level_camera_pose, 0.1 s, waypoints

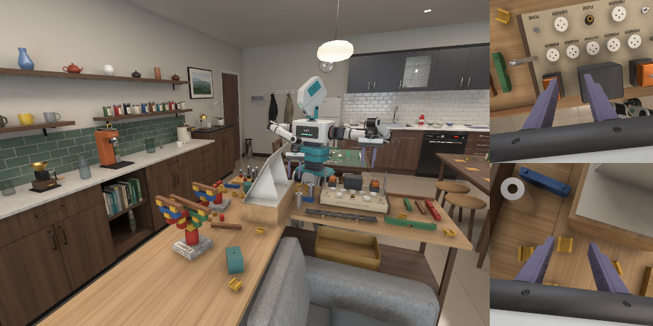R 327 549 1534, -10 92 -39, -97 0 25, 58. L 734 426 1360, -5 99 -9, -91 -1 41, 44. Base. Camera 660, -1 28 96, 100 3 0
R582637633490592461403500525058 L683607590495599491409499541044 B500500500

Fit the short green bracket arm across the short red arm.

R583644631490591460403500525057 L717615578496599491409500541044
